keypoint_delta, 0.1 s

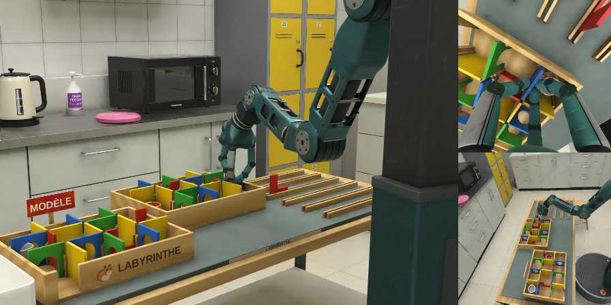R 14 394 1555, -8 99 8, 67 11 -73, 10, tips 0 -18 153, 10 6 152, -9 5 152. Base. Camera 486, 0 20 98, 100 0 0

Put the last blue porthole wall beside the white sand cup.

R509472506481497516514503480t500490499i512507500m487507500 B500500500
